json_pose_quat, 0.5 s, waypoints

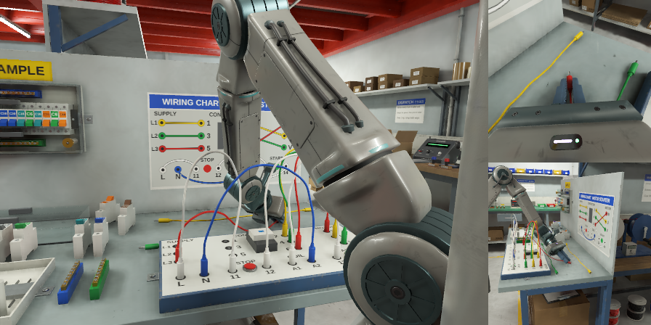R 563 -165 15, 40 -71 -58, -87 -50 1, 10. Base. Camera -118 289 292, 88 -45 -14, -45 -89 2
{"arm": {"position": [0.563, -0.165, 0.015], "rotation": [0.231, 0.771, -0.443, 0.395], "gripper": 0.010}, "base": [0.000, 0.000, 0.000]}

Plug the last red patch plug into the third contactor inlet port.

{"arm": {"position": [0.569, -0.149, 0.056], "rotation": [0.111, 0.840, -0.501, 0.178], "gripper": 0.000}}
